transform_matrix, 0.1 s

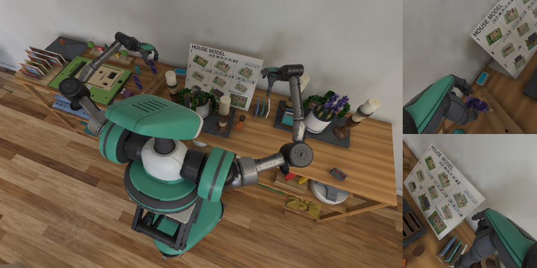R 613 -273 1031, -4 10 -99, 91 42 0, 72, tips 15 -12 123, 15 106 124, 6 43 75, -10 40 66, -21 39 60. L 592 376 1001, 0 0 -100, -94 33 0, 37, tips 15 -23 125, 23 -74 126, 5 -75 126, -10 -40 66, -22 -39 59. Base. Camera -168 -256 1815, 45 20 -87, 37 -93 -2
right matrix: -0.414 0.910 -0.038 0.613 0.905 0.415 0.095 -0.273 0.103 0.005 -0.995 1.031; gripper: 0.072; thumb: 0.015 -0.012 0.123; index: 0.015 0.106 0.124; middle: 0.006 0.043 0.075; ring: -0.010 0.040 0.066; little: -0.021 0.039 0.060
left matrix: -0.333 -0.943 0.003 0.592 -0.943 0.333 -0.003 0.376 0.002 -0.004 -1.000 1.001; gripper: 0.037; thumb: 0.015 -0.023 0.125; index: 0.023 -0.074 0.126; middle: 0.005 -0.075 0.126; ring: -0.010 -0.040 0.066; little: -0.022 -0.039 0.059
base: 0.000 0.000 0.000

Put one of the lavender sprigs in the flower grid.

right matrix: -0.414 0.910 -0.036 0.613 0.905 0.415 0.095 -0.273 0.102 0.007 -0.995 1.031; middle: 0.007 0.044 0.075; ring: -0.010 0.041 0.065; little: -0.022 0.040 0.059
left gripper: 0.030; thumb: 0.016 -0.029 0.125; index: 0.022 -0.073 0.126; middle: 0.005 -0.073 0.126; ring: -0.010 -0.041 0.066; little: -0.021 -0.039 0.059
